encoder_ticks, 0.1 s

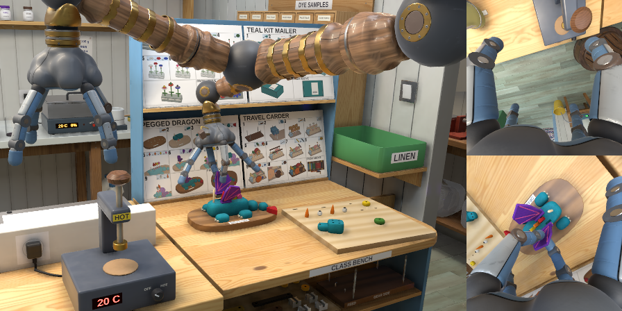R joints 25 80 -109 46 109 -83 49, 793 -252 996, -30 13 -95, 81 -48 -32, 2, tips 0 -12 179, 137 0 165, 0 10 179, -138 0 164. L joints -24 76 70 99 -78 -111 20, 676 449 1257, 0 0 -100, 0 -100 0, 195, tips 0 110 179, 110 0 179, 0 -110 179, -110 0 179. Torso joints 522. Base. Camera -66 1056 1490, 51 -82 -26, -84 -54 4
2334,2957,813,2571,3286,1101,2601,2,0,-12,179,137,0,165,0,10,179,-138,0,164,1777,2907,2845,3169,1166,782,2279,195,0,110,179,110,0,179,0,-110,179,-110,0,179,522,0,0,2048

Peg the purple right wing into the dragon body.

2314,2944,824,2514,3301,1074,2564,0,0,-10,177,137,0,165,0,7,177,-142,0,162,1777,2907,2845,3168,1166,783,2279,195,0,110,179,110,0,179,0,-110,179,-110,0,179,522,0,0,2048
